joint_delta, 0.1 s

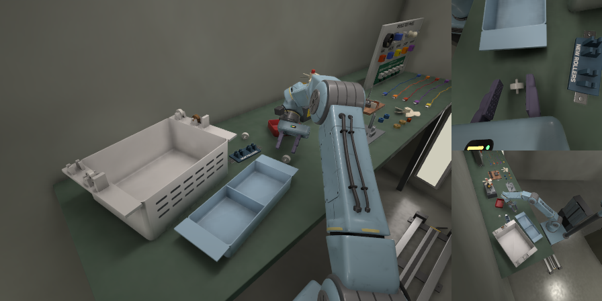R joints 46 53 6 62 -37 141 -27, 484 -316 939, -28 71 -65, 93 36 0, 42. Torso joints 442. Base. Camera 63 280 1387, 64 -54 -55, -64 -77 0

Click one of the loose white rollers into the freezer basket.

R502503493505518484510500
